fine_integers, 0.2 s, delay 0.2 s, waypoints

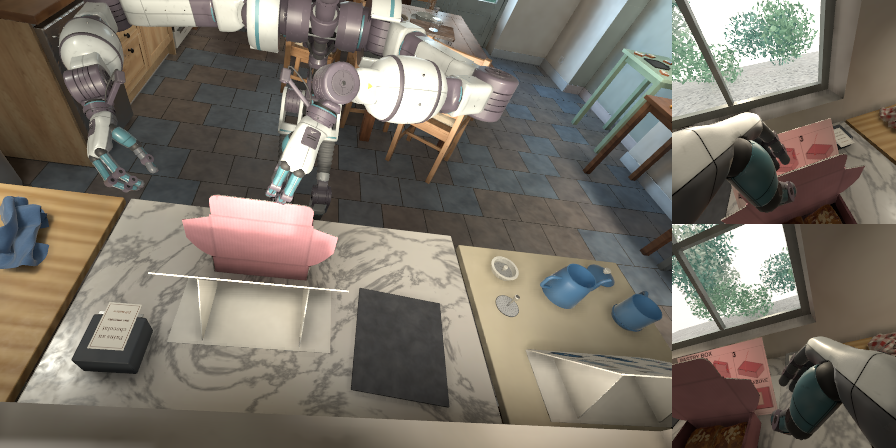R 674 -414 272, 18 72 -68, 97 -25 0, 40, tips 21 27 153, 30 88 155, 6 88 154. L 755 -75 372, -2 -37 -93, -100 0 2, 30, tips 21 -33 153, 30 -83 155, 6 -83 155. Base. Camera 1331 -30 917, -65 13 -75, 0 99 17
67449,-41422,27209,-19689,-15310,-8653,4046,2150,2732,15303,2967,8791,15465,577,8846,15432,75519,-7487,37245,20052,-20022,3669,2982,2144,-3278,15297,2962,-8274,15450,559,-8325,15459,0,0,0

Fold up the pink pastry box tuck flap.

67445,-41436,27144,-19728,-15476,-8661,3964,2165,2726,15300,2964,8813,15469,547,8869,15438,77520,-7684,36645,20107,-20075,3883,3044,2152,-3233,15273,2959,-8295,15440,595,-8346,15449,74,-26,-1
